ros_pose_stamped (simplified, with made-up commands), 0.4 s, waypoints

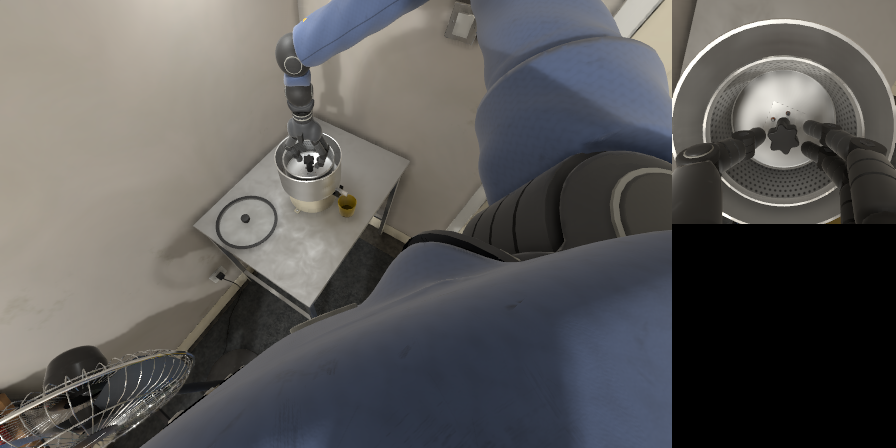R 725 -317 210, 0 -1 -100, -72 -70 1, 47, tips 0 -35 176, 15 34 178, -15 34 178. Base. Camera 113 -43 928, 41 -26 -88, -54 -84 0
pose: {position: {x: 0.7249, y: -0.3172, z: 0.2099}, orientation: {x: 0.921, y: -0.390, z: 0.000, w: 0.003}}
gripper: {position: 0.0470}
thumb: {thumb_x: 0.0000, thumb_y: -0.0354, thumb_z: 0.1764}
index: {index_x: 0.0152, index_y: 0.0340, index_z: 0.1785}
middle: {middle_x: -0.0152, middle_y: 0.0342, middle_z: 0.1782}
base: {forward: 0.0000, left: 0.0000, turn_left: 0.000}

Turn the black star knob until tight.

pose: {position: {x: 0.7259, y: -0.3171, z: 0.2117}, orientation: {x: 0.999, y: -0.047, z: 0.000, w: 0.003}}
gripper: {position: 0.0472}
thumb: {thumb_x: 0.0000, thumb_y: -0.0349, thumb_z: 0.1763}
index: {index_x: 0.0152, index_y: 0.0339, index_z: 0.1785}
middle: {middle_x: -0.0152, middle_y: 0.0340, middle_z: 0.1782}
